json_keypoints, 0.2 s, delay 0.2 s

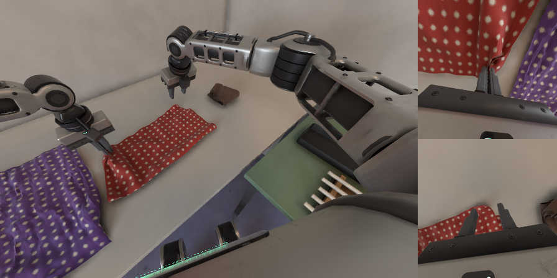R 627 -52 879, 36 15 -92, 39 -92 0, 44. L 458 213 829, 0 0 -100, -39 92 -1, 3. Base. Head -17 52. Camera 112 -22 1212, 59 -18 -78, -30 -96 0
{"right": {"points": [584.1, -69.3, 989.8, 614.4, -22.4, 878.9, 639.3, -81.4, 879.2]}, "left": {"points": [457.4, 213.2, 949.3, 453.2, 223.2, 829.2, 462.1, 202.1, 829.3]}, "base": [0.0, 0.0, 0.000], "head": [-0.301, 0.900]}

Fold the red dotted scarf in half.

{"right": {"points": [579.9, -59.9, 969.5, 609.4, -12.6, 858.5, 634.2, -71.7, 858.5]}, "left": {"points": [457.4, 213.2, 949.3, 452.9, 223.8, 829.2, 462.3, 201.5, 829.4]}}
